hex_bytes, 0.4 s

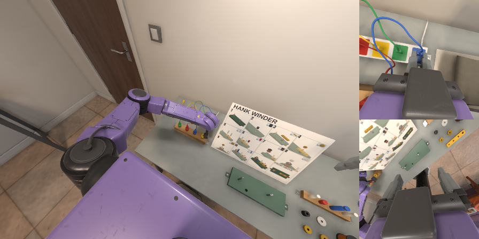R 455 329 33, 0 100 0, 48 0 -88, 94. L 206 645 440, 32 77 56, 87 0 -49, 15. Base. Camera 713, 0 82 57, 100 0 0

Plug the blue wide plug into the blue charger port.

8008008008008008000007BC8068428037F1829FEF800800800
